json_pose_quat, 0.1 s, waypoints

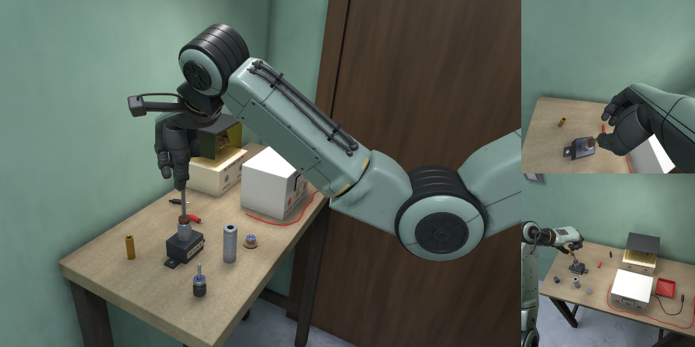R 773 125 182, 4 -1 -100, 86 -51 5, 26, tips 20 34 148, 31 78 150, 9 79 150, -13 48 80. Camera 359 542 484, 44 -77 -45, -85 -52 6
{"arm": {"position": [0.773, 0.125, 0.182], "rotation": [0.017, 0.870, 0.493, 0.016], "gripper": 0.026, "thumb": [0.020, 0.034, 0.148], "index": [0.031, 0.078, 0.150], "middle": [0.009, 0.079, 0.150], "ring": [-0.013, 0.048, 0.080]}}

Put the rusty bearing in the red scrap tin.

{"arm": {"position": [0.765, 0.117, 0.153], "rotation": [0.004, 0.873, 0.488, 0.001], "gripper": 0.025, "ring": [-0.013, 0.048, 0.079]}}
